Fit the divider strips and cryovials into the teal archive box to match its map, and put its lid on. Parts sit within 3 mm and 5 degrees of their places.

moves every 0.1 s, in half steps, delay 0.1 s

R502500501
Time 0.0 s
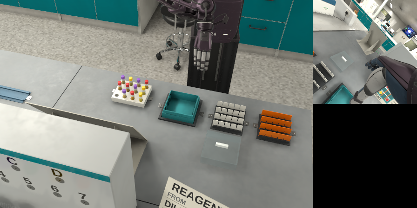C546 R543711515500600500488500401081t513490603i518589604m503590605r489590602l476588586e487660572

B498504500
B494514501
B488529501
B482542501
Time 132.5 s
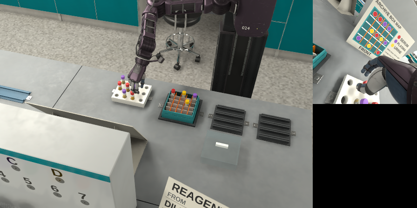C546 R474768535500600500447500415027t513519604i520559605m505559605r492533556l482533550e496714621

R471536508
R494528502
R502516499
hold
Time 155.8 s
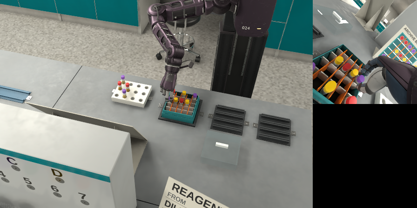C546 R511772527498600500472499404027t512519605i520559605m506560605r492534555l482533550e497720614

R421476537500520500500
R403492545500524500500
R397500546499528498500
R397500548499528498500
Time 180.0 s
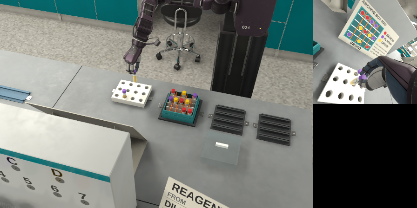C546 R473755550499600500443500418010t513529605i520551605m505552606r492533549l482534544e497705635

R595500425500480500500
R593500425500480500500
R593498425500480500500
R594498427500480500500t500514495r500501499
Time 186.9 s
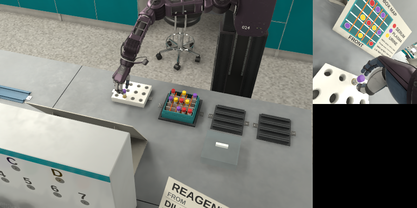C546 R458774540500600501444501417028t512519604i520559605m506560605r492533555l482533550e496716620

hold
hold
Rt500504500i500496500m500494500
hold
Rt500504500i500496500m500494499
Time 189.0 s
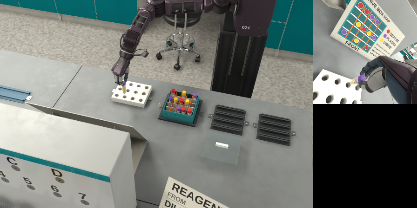C546 R458762539500600500444500417011t512526604i520550605m505549605r492533551l482533546e496713621

R605484451500482500500i499496499r500501498l500501498
R608496450500482500500t501511497i499495499
R609500452499482498500t501512496m499494497
R609500452499482498500t501513496i498493498m499493497r500501499l500501499e504514463
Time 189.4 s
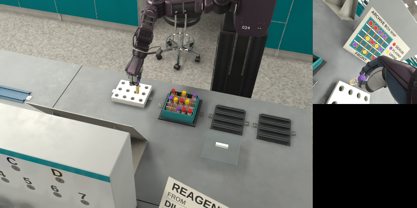C546 R477755531499600500453500411011t512526604i520550605m505549605r492534548l482533544e496714618

R611500452500482500500e508516454
R610498450500482500500e510516449
R610500450500482500500r499501499l500501500
R597508455500484500500
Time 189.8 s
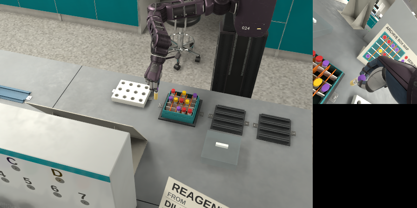C546 R498755521500600500464500407010t512527604i520550605m505548605r492535547l482534543e498718610

R578522467500490500500t501508497i499495498m500496498
R548530480499496498500r500501500
R524530491
R508520498
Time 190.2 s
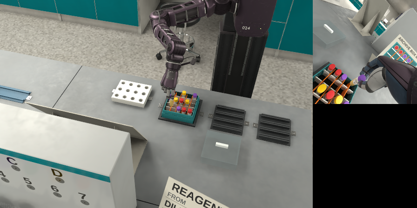C546 R513759514500600500471500404011t512526604i520550605m505548605r491536547l482535543e501722601

R503510503
hold
hold
hold
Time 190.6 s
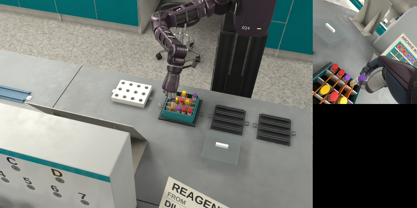C546 R514762513500600500471500404011t513526604i519550605m505548605r491536547l482535543e501723601

R500504500
R500514500
R502526499t500509498
R502536499
R502542499
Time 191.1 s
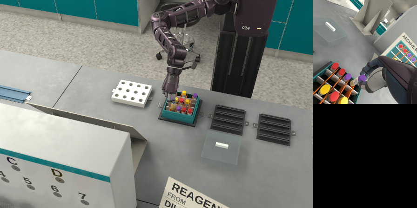C546 R514764513500600500471500404011t513526604i519550605m505548605r491536547l482535543e501724601

R502542501
R502536501
R502526501
R502514501
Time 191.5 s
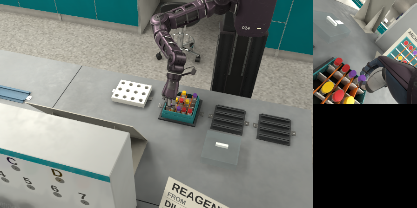C546 R514772513500600500471500404011t512526604i519550605m505548605r491536547l482535543e501726601

R502506501
hold
hold
hold
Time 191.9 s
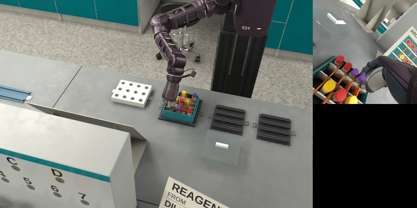C546 R514774513500600500471500404011t512526604i519550605m505548605r491536547l482535543e502727601

Rt500504499i500498499m500498499
Rt501500500i500499500m500499500
Rt500498500i500502500m500502500
Rt500496500i500504500m500504500
Rt500493500i500508500m500510500r500500501l500500501
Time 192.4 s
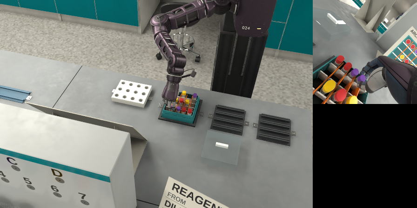C546 R514774513500600500471500404014t512524604i520552605m505549605r491536547l482535543e502727601

Rt500495500m500509500r500497503l501498504
Rt500498500r500499504l500499503
Rm501502500r500498504l501498504
Rr500500505l500499503
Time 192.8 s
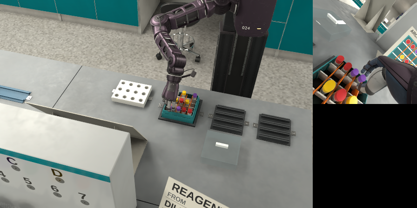C546 R514774513500600500471500404027t512519604i520559605m505559605r492534550l482534546e502727601

hold
R502496501
R502488501r500500501l501500501
R501476502r500500501
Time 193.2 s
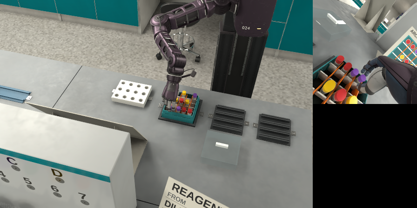C546 R514774513500600500471500404027t512519604i520559605m506559605r492534555l482533549e502727601

R500464500
R502454499l500500501
R502448501
R502456501
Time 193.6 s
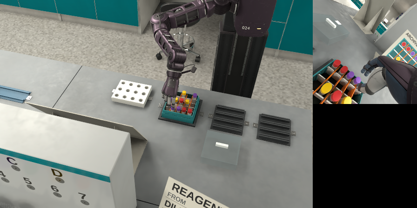C546 R514767513500600500471500404027t512519604i520559605m506559605r492534555l482533550e501725601

R502476501
hold
hold
hold
hold
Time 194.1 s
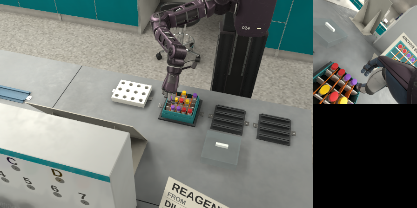C546 R514763513500600500471500404027t512519604i520559605m506559605r492534555l482533550e501724601

R501502510
R500506523
R495514547
R493520564
R493534564
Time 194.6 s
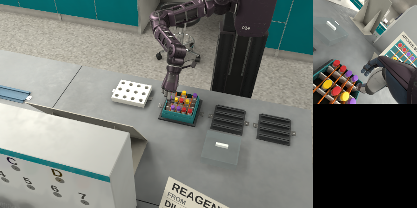C546 R513764517500600500471500404027t512519604i520559605m506559605r492534555l482533550e500723605

R496542551500498500500
R498544528
R501536510
R502522501
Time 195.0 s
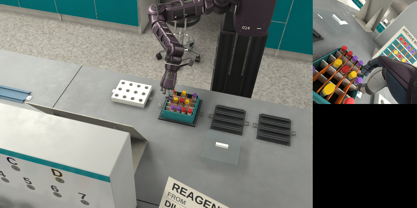C546 R512772527500600500472500404027t512519604i520559605m506559605r492534555l482533550e497720614

hold
hold
hold
Rt500505500i500495500m500496500
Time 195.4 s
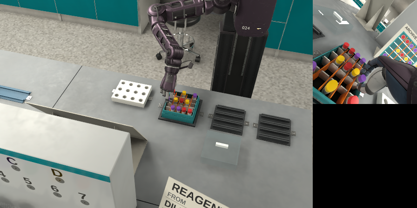C546 R512774527500600500472500404027t512519604i520559605m506559605r492534555l482533550e497721614

hold
Rt500505500i500495500m500495500
Rt500504500i500495500m500495500
Rt500504500i500495500m500496500
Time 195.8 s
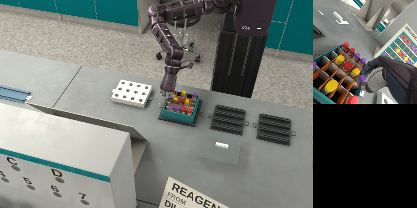C546 R512774527500600500472500404017t512524604i520554605m506554605r492534555l482533550e497721614

Rt500504500i500495500m500495500
Rt500499500i500499500m500495500
Rt501504499i500498499m500499499
Rt501511497i499496498m499498498r500500498l500500498
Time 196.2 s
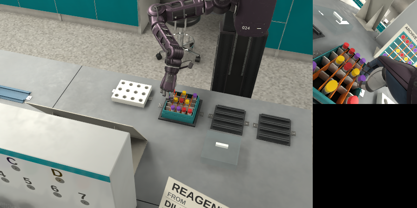C546 R512774527500600500472500404013t512524605i520550606m506550606r492534555l482533550e497721614

Rt501512496l501500498
R502488501t501510497m500497499r500500497
R502470501i499494498m500496498l501500498
R502442499m500495498r500500498
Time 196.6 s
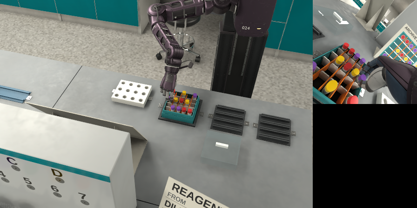C546 R512773528500600500472500404011t513528604i520551605m505551605r492534553l483533548e497721614

R502416499i499493498r500500498l500500498
R500420500t501509497r500500498l500500498
R498452501t501510497r500500498
R498492499t501511497r500500498l500500498
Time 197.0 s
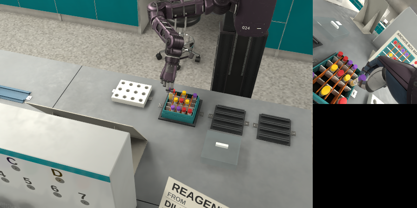C546 R512759527500600500472500404011t513527604i520550605m505550605r492534551l482533546e497718614

R499514498r500500498
R500518500t501512497r500501498l500501499
R502510501m500495498l500501499
hold
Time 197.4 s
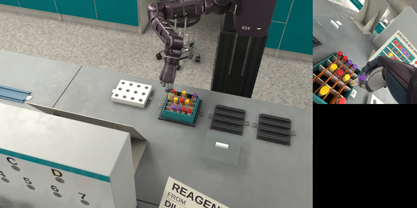C546 R511762527500600500472500404011t512527604i520550605m505551605r492534548l482533544e497718614

Rt501512496i498493498r500501499l500501499
hold
R502500499
R502506499502500499500i499492497r499501499l500501500
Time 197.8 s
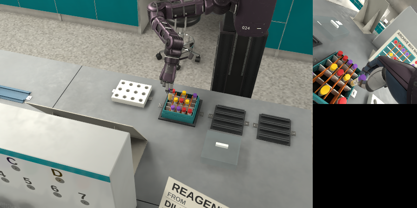C546 R511762527500600500472500404011t512527604i520551606m505551605r492535547l482535543e497718615

R502512501503500497500
R502526501
R502536501
R502544501
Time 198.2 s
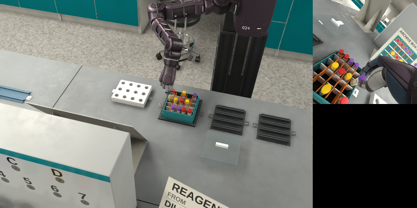C546 R511765527502600501472502404010t512527604i520550605m505551605r491536547l481535543e497719614

R502542499
R502536499
R502524499t502513496
R502514501
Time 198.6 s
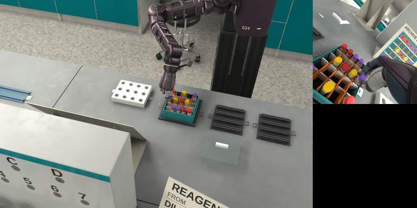C546 R511773527502600501472502404010t512527604i520550605m505551605r491536547l481535543e497721614

R502506501
R502502501
hold
hold
hold
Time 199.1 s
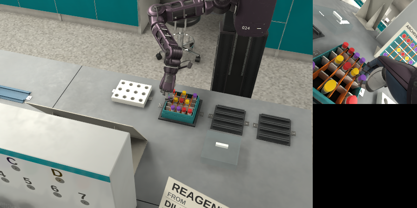C546 R511774527502600501472502404010t512527604i520550605m505551605r491536547l481535543e498722614

Rt501507498i499496499m500497499
Rt500499500i500499500m500499500
Rt500498500i500502500m500502500
Rt500496500i500504500m500504500
Rt500494500i500509500m500508500r500500501l500500501
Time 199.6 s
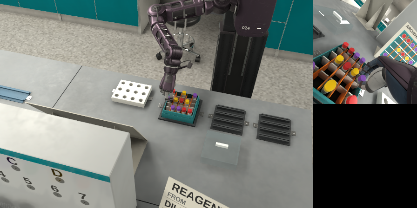C546 R511774527502600501472502404014t512525605i520551605m505552605r491536547l481535543e498721614

Rt501494500r501497503l501498504
Rt501497500r500499504l500499503
Ri500501500r500499503l501498504
Rr500501504l500499503
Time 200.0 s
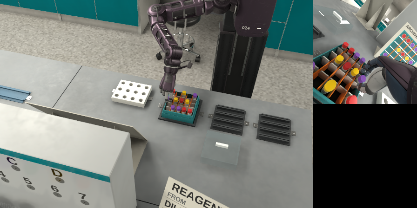C546 R511774527502600501472502404027t512520604i520559605m505559605r492534550l482534546e498721614

hold
hold
Rr500500502l501500501
R502496499
R502488499
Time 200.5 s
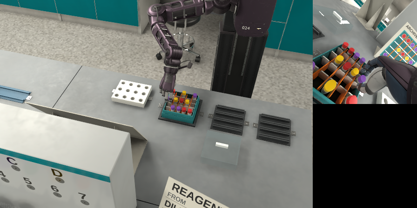C546 R511774527502600501472502404027t512520604i520559605m505559605r492535554l482533549e498721614

R502476499r500499501l500500501
R502464501
R502454501
R502448501
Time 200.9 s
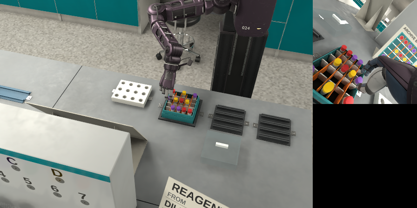C546 R511769527502600501472502404027t512520604i520559605m505559605r492534556l482533550e497720614

R502458499
R502478499
hold
hold
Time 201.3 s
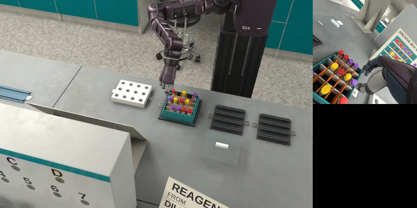C546 R511763527502600501472502404027t512520604i520559605m505559605r492534556l482533550e497719614

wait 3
Re498490501
hold
R502498499
hold
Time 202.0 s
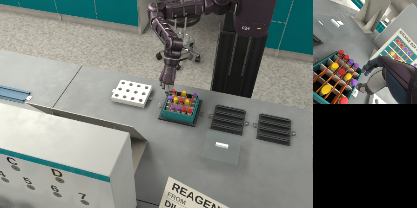C546 R511763527502600501472502404027t512520604i520559605m505559605r492534556l482533550e497718614

hold
R508498491t500501500i500499500m500499500
R519498478
R535498457
R551500438
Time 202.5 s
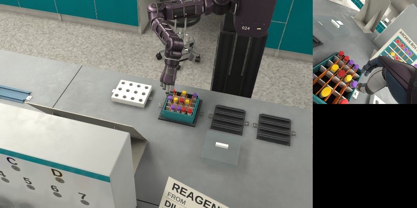C546 R513763526502600501472502404026t513520604i520558605m505559605r492534556l482533550e497718612

R563500424
R569498414
R572498411499502502500
R572500411e553514404
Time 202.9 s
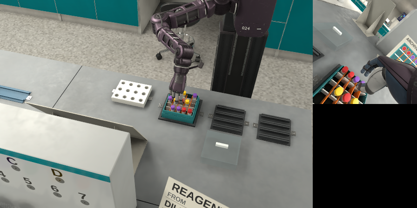C546 R523763512502600502472502404025t513521604i520558605m505558605r492534556l482533550e503724596

R573500413e557502409
R572498411e564496411
R572498411496500501500
R572498411
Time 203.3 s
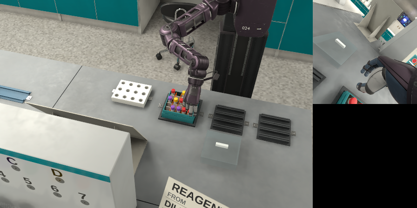C546 R537763494501600502471502404025t513521604i520558605m505558605r492534556l482533550e514726577

R573498413
R573498413499502502500
R573500413
R569502414
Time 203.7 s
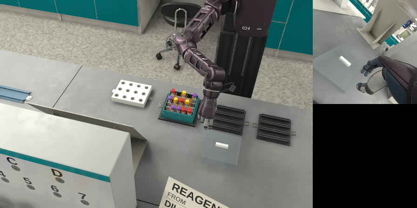C546 R550763476501600501471501404025t513521604i520558605m505558605r492534556l482533550e531725561

R555518432496500501500
R537532456
R517528480
hold
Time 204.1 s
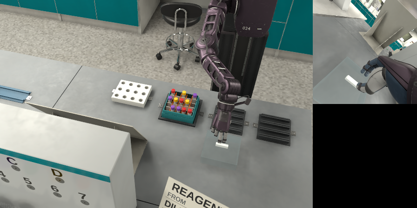C546 R561766462500600501471501404025t513521604i520558605m505558605r492534556l482533550e552723551

R500502500
hold
hold
hold
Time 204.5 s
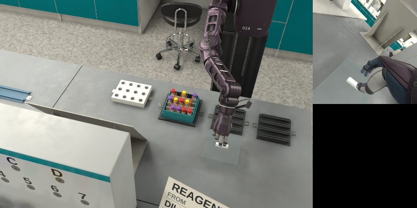C546 R562768461500600500470500404025t513521604i520558605m505558605r492534556l482533550e554724550

R502522508501498502500
R503542512
R503550510500498500500
R502536506
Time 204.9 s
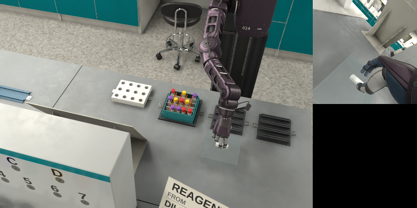C546 R562773462500600500471500404025t513521604i520558605m505558605r492534556l482533550e554726551

R501520504
hold
hold
hold
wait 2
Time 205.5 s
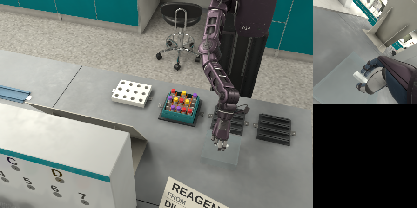C546 R562777463500600500472500404025t513521604i520558605m505558605r492534556l482533550e554729551

hold
R503496503
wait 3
Rt500505500i500494500m500495500
hold
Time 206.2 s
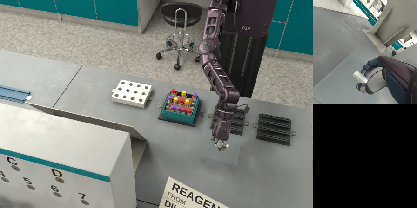C546 R562777463500600500472500404025t513521604i520558605m505558605r492534556l482533550e554729552

Ri499494500m500495500
Rt500504500i499494500m500495500
Rt500504500i500494500m500495500
Rt500504500i500494500m500495500
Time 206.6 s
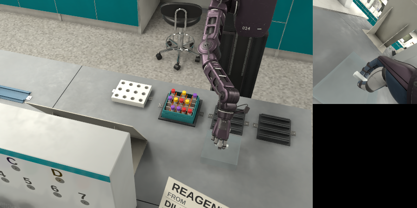C546 R562777463500600500472500404012t513526604i520550606m505551605r492534556l482533550e554729552

Rt500499500i500500499m500495500
Rt500503499i499497499m500499500
Rt501509497i499495498m500498498r500500499l500500499
Rt501514496i499493498m499497497r500500497l500500498
Rt501515495i499493497m499495497l501500498
